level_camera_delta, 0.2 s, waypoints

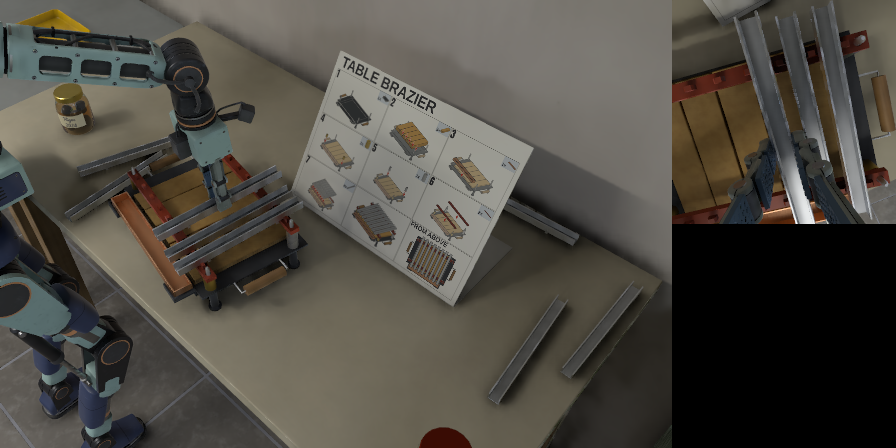R -210 808 841, 6 100 5, 59 1 -81, 21. Base. Camera 963, 0 72 69, 100 -1 0

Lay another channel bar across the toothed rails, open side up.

R500501500500500500489 B500500500
